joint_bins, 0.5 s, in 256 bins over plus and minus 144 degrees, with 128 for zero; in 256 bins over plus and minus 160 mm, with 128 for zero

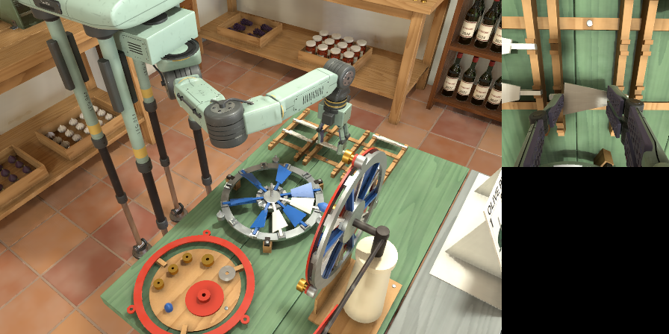R joints 35 100 -88 110 -80 89 -13, 666 162 55, 1 0 -100, 100 -3 1, 61. Torso joints 617. Base. Camera 1052 -776 907, -44 58 -69, 82 56 -5

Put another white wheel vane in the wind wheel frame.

141 130 138 132 134 136 105 113 128 128 128 128
